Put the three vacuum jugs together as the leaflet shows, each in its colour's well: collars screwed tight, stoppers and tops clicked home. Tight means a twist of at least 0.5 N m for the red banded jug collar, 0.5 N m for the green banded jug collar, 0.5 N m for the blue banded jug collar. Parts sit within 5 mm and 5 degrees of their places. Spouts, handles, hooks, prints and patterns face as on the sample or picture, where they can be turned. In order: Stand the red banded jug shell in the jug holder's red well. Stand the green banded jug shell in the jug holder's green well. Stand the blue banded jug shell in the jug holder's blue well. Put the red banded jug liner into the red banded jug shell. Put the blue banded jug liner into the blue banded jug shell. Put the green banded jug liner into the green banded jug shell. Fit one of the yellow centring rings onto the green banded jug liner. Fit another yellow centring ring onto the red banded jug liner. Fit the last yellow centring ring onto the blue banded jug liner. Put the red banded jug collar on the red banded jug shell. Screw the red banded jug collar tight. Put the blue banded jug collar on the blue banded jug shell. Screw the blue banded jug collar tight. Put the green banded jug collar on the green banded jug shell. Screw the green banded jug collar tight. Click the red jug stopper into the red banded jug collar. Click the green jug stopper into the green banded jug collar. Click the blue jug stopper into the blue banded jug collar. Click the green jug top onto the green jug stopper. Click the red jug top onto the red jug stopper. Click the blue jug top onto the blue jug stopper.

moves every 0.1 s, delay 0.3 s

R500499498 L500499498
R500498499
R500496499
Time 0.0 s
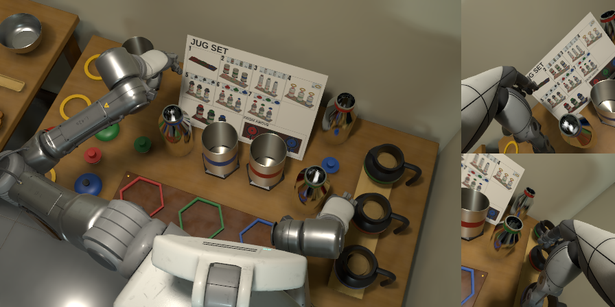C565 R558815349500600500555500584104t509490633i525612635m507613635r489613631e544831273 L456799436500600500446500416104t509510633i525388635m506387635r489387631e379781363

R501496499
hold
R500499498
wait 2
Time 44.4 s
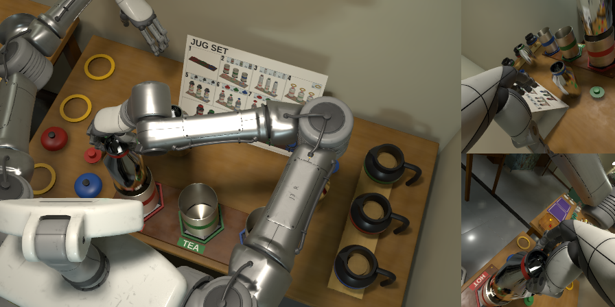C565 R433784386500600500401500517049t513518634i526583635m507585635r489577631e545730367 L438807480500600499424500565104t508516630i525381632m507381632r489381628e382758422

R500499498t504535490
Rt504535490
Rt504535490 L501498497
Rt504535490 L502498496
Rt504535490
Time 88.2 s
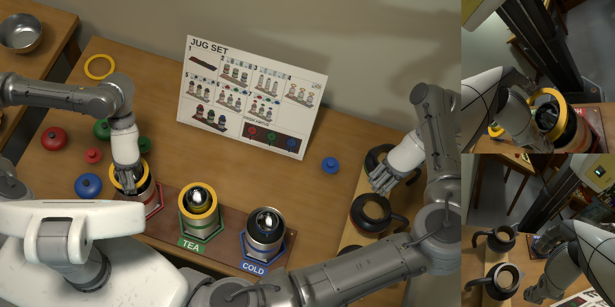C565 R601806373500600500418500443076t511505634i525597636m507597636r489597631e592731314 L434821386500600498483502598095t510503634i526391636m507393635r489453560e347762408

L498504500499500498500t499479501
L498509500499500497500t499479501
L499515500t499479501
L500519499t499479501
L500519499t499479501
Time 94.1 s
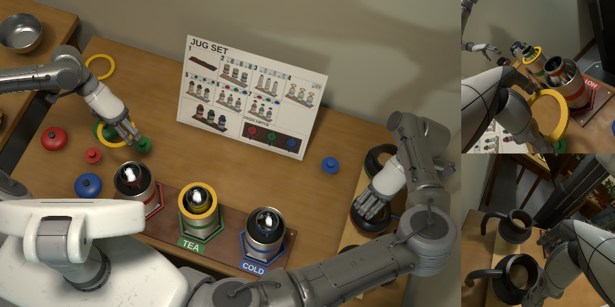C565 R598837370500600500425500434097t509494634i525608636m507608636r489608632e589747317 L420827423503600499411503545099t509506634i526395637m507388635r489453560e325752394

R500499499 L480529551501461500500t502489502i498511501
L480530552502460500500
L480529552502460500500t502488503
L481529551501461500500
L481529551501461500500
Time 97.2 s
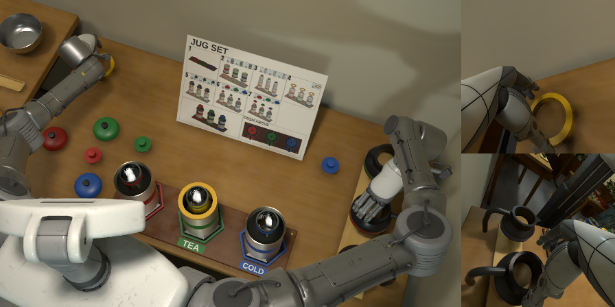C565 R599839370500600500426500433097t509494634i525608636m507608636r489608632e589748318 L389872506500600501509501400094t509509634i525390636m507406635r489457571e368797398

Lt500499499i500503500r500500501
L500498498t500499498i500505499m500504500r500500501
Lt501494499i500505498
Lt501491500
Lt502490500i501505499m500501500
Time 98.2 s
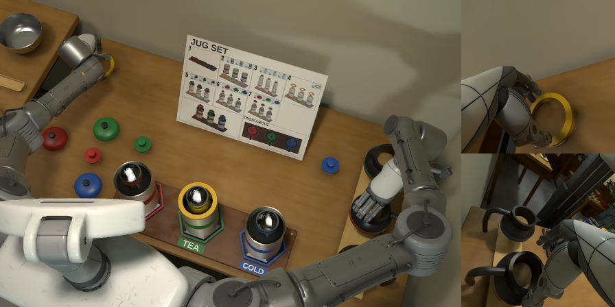C565 R599839370500600500426500433097t509494634i525608636m507608636r489608632e589748318 L389872506500600501509501400065t512489634i526406635m507411635r489457572e367797398

Lt498508502i500491502m500491501
Lt497518500i499487501m500480500
Lt497520499i499487500m500479500
Li500489498m500486499
hold
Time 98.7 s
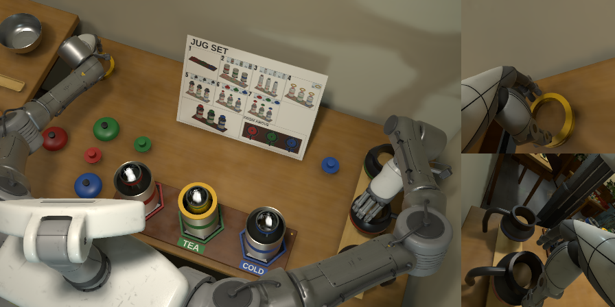C565 R599839370500600500426500433097t509494634i525608636m507608636r489608632e589748318 L389872506500600501509501400081t511497635i526399637m507401636r489457572e367797398

hold
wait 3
L500500499
L500503499
L501506499
L501508499
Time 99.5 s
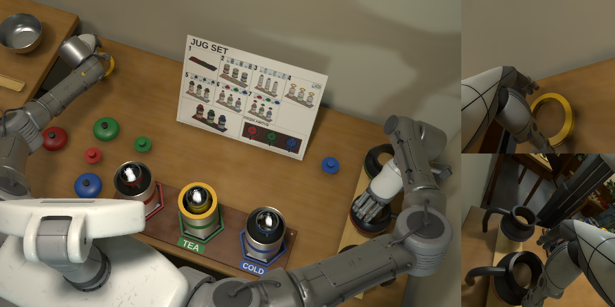C565 R599839370500600500426500433097t509494634i525608636m507608636r489608632e589748318 L389872506500600501509501400104t509510633i526387635m507387635r489457572e367797398

L500509499
L500509499t501496501i500502501m500502500
L500506499t501493501i500505501m500505500
L500503499t502490500i500508500m500508500
L499501498t502490500i500509500m500510500
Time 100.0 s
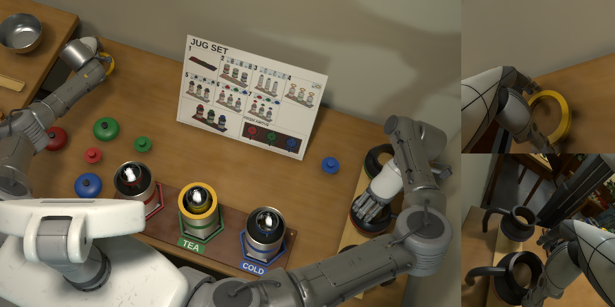C565 R599839370500600500426500433097t509494634i525608636m507608636r489608632e589748318 L389877506500600501509501400104t509509633i526388635m507388635r489457572e372797398

Lt500499500i499500500m499500500
Lt500491502i499503501m500503500r500500498
Lt500483503i499507503m500507501r500500497
L500498498t500477502i500511502m500510500r500500497
L500494498500501500500t500479502m500511501r500500497
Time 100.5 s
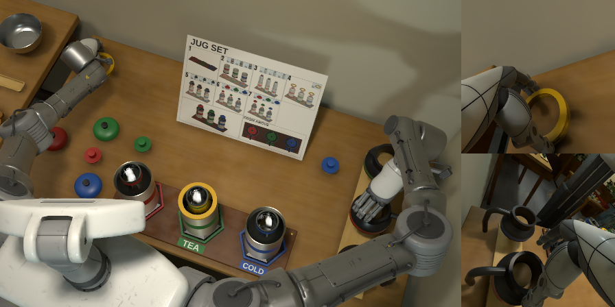C565 R599839370500600500426500433097t509494634i525608636m507608636r489608632e589748318 L389878506500600501509501400097t510505633i525392635m507392635r489457571e373798398

L501488496500502500500t500479501m500512500r500500497
L502480492501504500500t500479501i499511502r500500497e476498496
L504473486501508500500t500479501m499511500r500500497e467496492
L507468476500514500500t500479501r500499497e458492488
L511463466499521499500t500478501r500499497
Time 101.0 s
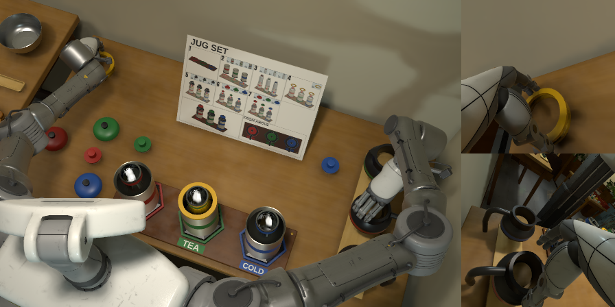C565 R599839370500600500426500433097t509494634i525608636m507608636r489608632e589748318 L390874505500600502506502400095t510503634i526393635m507393635r489457566e366797397

L515466456499527499500t500478502r500499497
L518468450499531500500t500479502r500499498
L519472447499532500500t500479501r500499499
L519474447499533499500t500478501r500498499
L519475447498533499500t500478501
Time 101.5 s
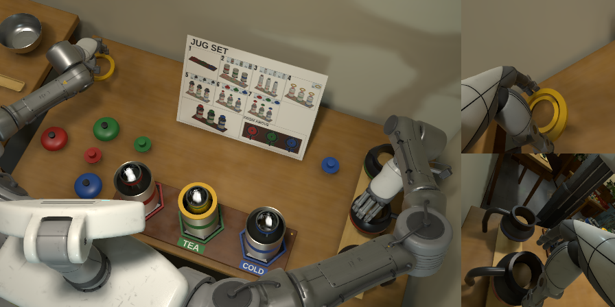C565 R598839370500600500426500433097t509494634i525608636m507608636r489608632e589748318 L396857487499600503468503405095t510503634i526393636m507393635r489455561e341790388

L520473445498534499500t500478502
L520472444498535500500t500479502
L520473444499535500500t500479502
L519473446499533499500t499478501
L519474448498532499500t499478501
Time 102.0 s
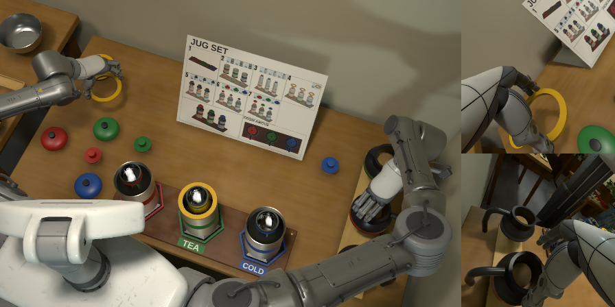C565 R598839370500600500426500433097t509494634i525608636m507608636r489608632e589748318 L406844459500600502420502440095t510503634i526393636m507393635r489453560e323769385

L519473448498533500500t499478501
L520473446498534500500t499479501
L519474446498534500500t499479501
L519475447498533500500t499478501
L520478446499533500500t499478502
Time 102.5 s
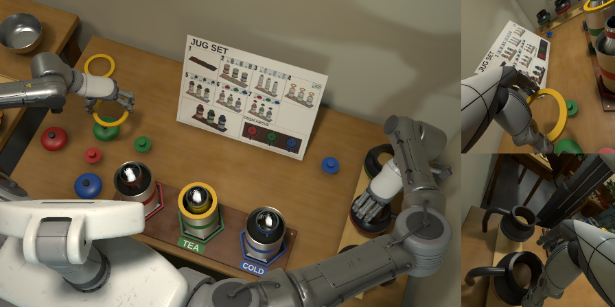C565 R598839370500600500426500433097t509494634i525608636m507608636r489608632e589748318 L416830432501600502400501496095t510503634i526393636m507393635r489453560e320752388

L521481444499535500500t499478502
L521488444498536500500t499478502
L520494446498534500500t499478501m500510500
L517499454499529500500t499478501
L514502463499523500500t499479501
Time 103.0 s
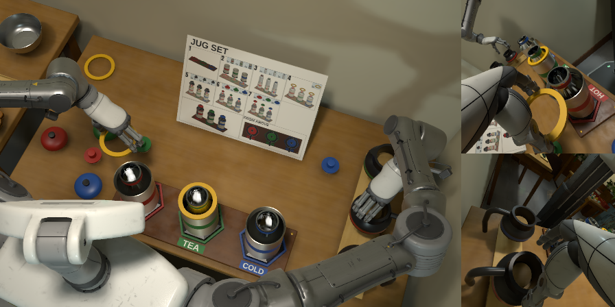C565 R598839370500600500426500433097t509494634i525608636m507608636r489608632e589748318 L427820403501600501416500554095t510503634i526393636m507393635r489453560e325751395

L510503474499516500500t499479501
L506503483499510500500t499479501
L502502492t499479501
Lt498479501
L499499499500500500500t498479502
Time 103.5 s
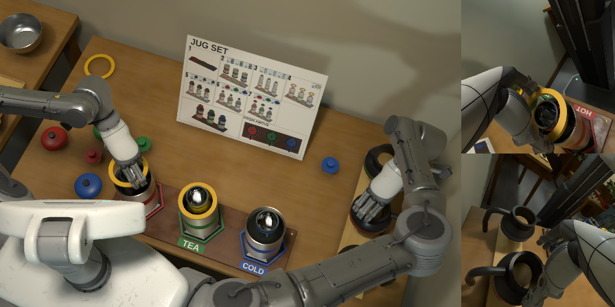C565 R599839370500600500426500433097t509494634i525608636m507608636r489608632e589748318 L433821386501600500442501581095t510503634i526393636m507393635r489453560e335759401

Lt498478502
Lt498478502
L500501500t498478501i500510502
L500503500t498478501
L500509500t498479501
L500515500t498479501
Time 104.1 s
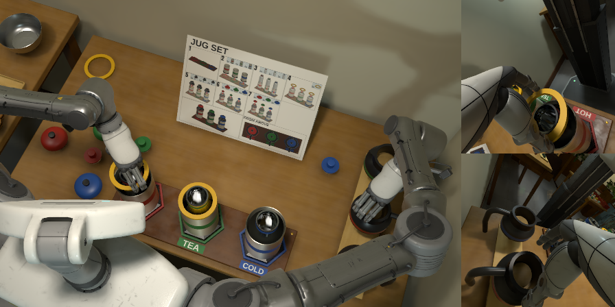C565 R599839370500600500426500433097t509494634i525608636m507608636r489608632e589748318 L433822386500600499443501582095t510503634i526393636m507393635r489453560e336760401

L499518499t498479501
L499518499t498479501
L499515499t498479502
L499512499t498479502
L499508499t498479502
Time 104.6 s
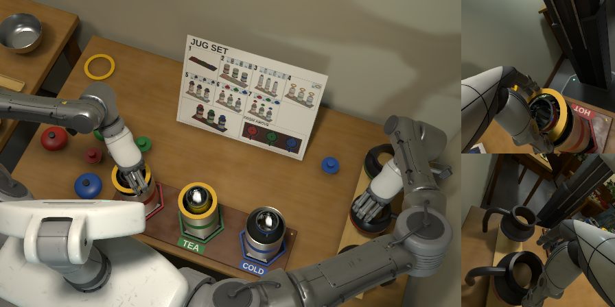C565 R599839370500600500426500433097t509494634i525608636m507608636r489608632e589748318 L433830386500600499443501582095t510503634i526393636m507393635r489453560e336765400

L500505499t499484501i499508501m500508500
Lt499495500i500503500m500503500
Lt500501500i500499500m500499500
hold
Li500499500m500499500
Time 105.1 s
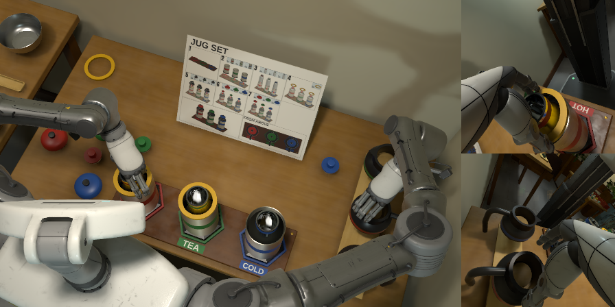C565 R599839370500600500426500433097t509494634i525608636m507608636r489608632e589748318 L434834386500600499443501582096t510505634i526393635m507393635r489453560e337767399

Lt500500501i500499500m500499500
Lt500502500i500498500m500497500
Lt500503499m500497500
Li500499500m500497500r500501503
L499499499r500502506
Lt500502500i499499500m499499500r500503507
Lr500502507
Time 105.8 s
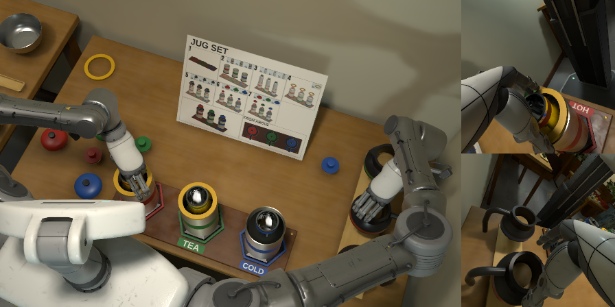C565 R599839370500600500426500433097t509494634i525608636m507608636r489608632e589748318 L434834386500600499443501582104t509508633i526389635m508388635r489454561e337767399

hold
Lr500500503
hold
hold
hold
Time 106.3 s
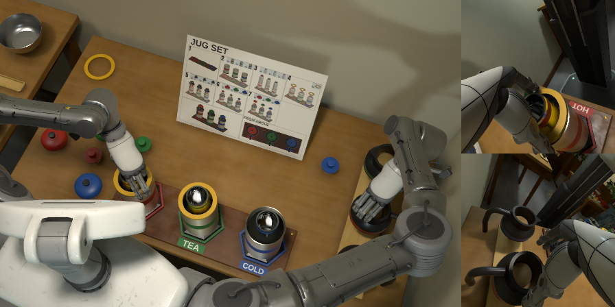C565 R599839370500600500426500433097t509494634i525608636m507608636r489608632e589748318 L433834386500600499443501582104t509510633i525390636m507387635r489457571e337767399

hold
L499500500
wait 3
L499494500500499499500
L498487502500498499500
L496478507500495500500
L494472514500490500500
L491472523500483500500e484471496
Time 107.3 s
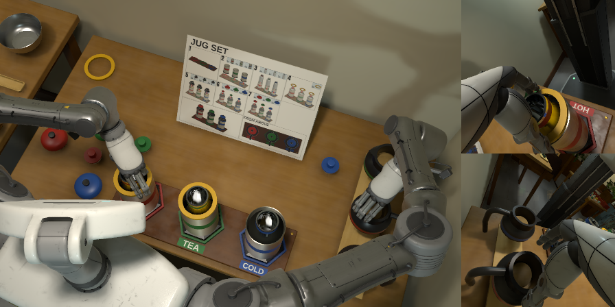C565 R599839370500600500426500433097t509494634i525608636m507608636r489608632e589748318 L433831387501600499442501581104t509510633i525390636m507387635r489457571e336765399

L487478531500477500500e481471491
L484490539500473500500e480477487
L482503543499470500500
L481514549500466500500
L480523552500463500500
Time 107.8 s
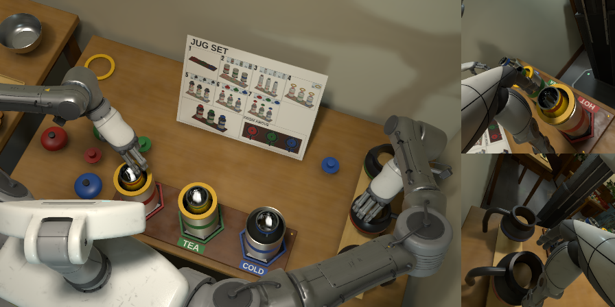C565 R599839370500600500426500433097t509494634i525608636m507608636r489608632e589748318 L428820401501600499418501558104t509510633i525390636m507387635r489457571e326752396

L480527553501463500500
L479528553501463500500
L480528552501463500500
L480529552502462500500
L480529552502463500500
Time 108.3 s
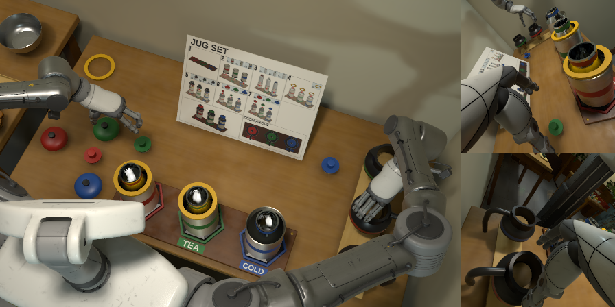C565 R599839370500600500426500433097t509494634i525608636m507608636r489608632e589748318 L418831428501600498400501497104t509510633i525390636m507387635r489457571e320753389

L480529552502463500500
L480529552501462501500
L480529552501462501500
L481529552502462501500
L481529552502463501500
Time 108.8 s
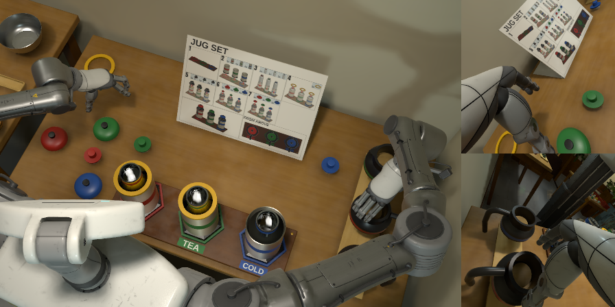C565 R598839370500600500426501433097t509494634i525608636m507608636r489608632e589748318 L408846456502600499424501435104t509510633i525390636m507387635r489457571e324772384

L482528550502464501500
L482527549501465501500
L482527548501464502500
L483526548501465502500
L486523542501469502500
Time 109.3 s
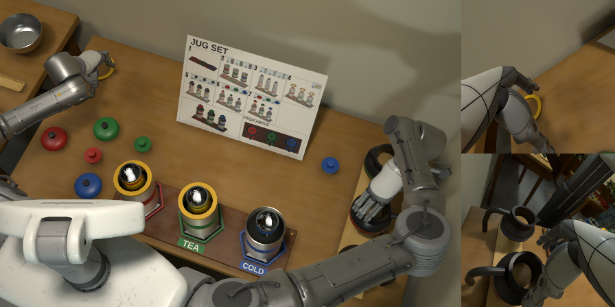C565 R598839370500600500426501433097t509494634i525608636m507608636r489608632e589748318 L397861484502600500480500402104t509510633i525390636m507387635r489456571e343795385

L489519534501475502500
L493513523502482502500
L496507513502489501500
L499503504501495501500
L500500500
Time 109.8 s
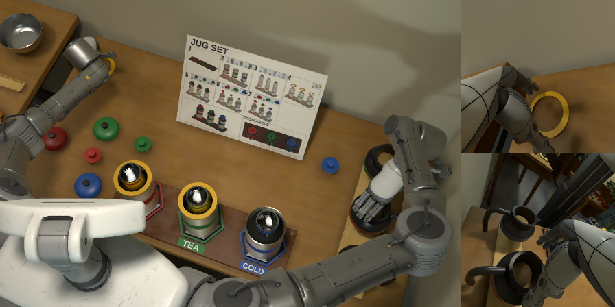C565 R599839370500600500426500433097t509494634i525608636m507608636r489608632e589748318 L390872505501600500530500405104t509510633i525390636m507387635r489456571e371799397

hold
hold
hold
hold
hold
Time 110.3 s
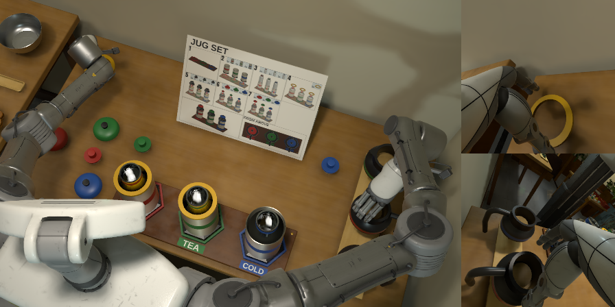C565 R599839370500600500426500433097t509494634i525608636m507608636r489608632e589748317 L389873506500600501534501406104t509510633i525390636m507387635r489456571e375799398

L500499498
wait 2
L500501498
L499504498500499500500
L499508498
L499510498
L499511499
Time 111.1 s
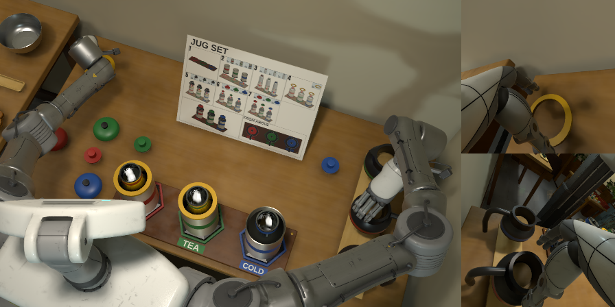C565 R599839370500600500426500433097t509494634i525608636m507608636r489608632e589748318 L389874506500600501534501406104t509510633i525390636m507387635r489456571e375799398

L499509499t501496501i500499500m500502500
L500507499t501493501i500503500m500506500
L500504498t502490500i500507500m500509500
L499501498t502490500i500509500m500510500
Lt500498501i500500501m500503501
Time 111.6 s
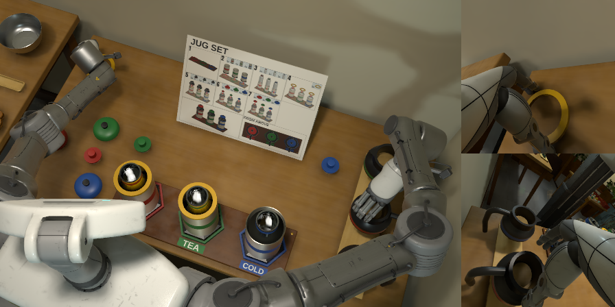C565 R599839370500600500426500433097t509494634i525608636m507608636r489608632e589748318 L389880506500600501535501406100t509506634i525390636m507390635r489456571e380799399

Lt500490502i500503501m500506501r500500498
L499500498500500500500t500481503i499508502m500509501r500500497
Lt500478502i499509502m500511501r500500497
Lt500478502i499509502m500511501r500500497
L499500498t500479501i499510501r500500497
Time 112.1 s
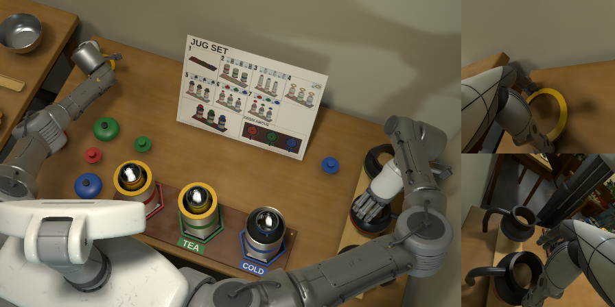C565 R599839370500600500426500433097t509494634i525608636m507608636r489608632e589748318 L389880506500600502535502406095t510504634i526393636m507392635r489456569e381800399

L500496498t500479501r500500497
L501489496500501500500t500479501m500512500r500499497
L505479492500503500500t500479501r500499497
L510472486500506500500t500479502m500511500r500499497e471502491
L517467477500510500500t500479502
